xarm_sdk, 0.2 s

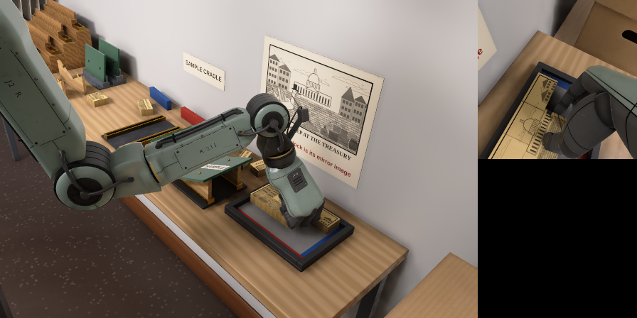R 386 -450 42, 40 18 -90, -46 -81 -36, 20, tips 20 29 149, 20 84 150, 8 52 86, -13 49 77. Base. Camera -346 -540 646, 80 25 -55, 32 -95 5
arm.set_servo_cartesian([385.6, -450.3, 42.0, -158.3, -13.9, -34.9])
arm.set_gripper_position(149)
arm.move_thumb(19.8, 28.9, 148.6)
arm.move_index(20.0, 84.1, 150.1)
arm.move_middle(8.3, 52.2, 86.4)
arm.move_ring(-13.4, 48.5, 77.2)
base.move(0.0, 0.0, 0.0)

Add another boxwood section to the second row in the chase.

arm.set_servo_cartesian([383.9, -452.9, 49.8, -158.2, -13.9, -34.9])
arm.set_gripper_position(157)
arm.move_thumb(19.8, 26.9, 148.6)
arm.move_index(19.0, 84.1, 150.1)
arm.move_middle(8.2, 52.0, 86.0)
arm.move_ring(-13.4, 48.5, 77.3)
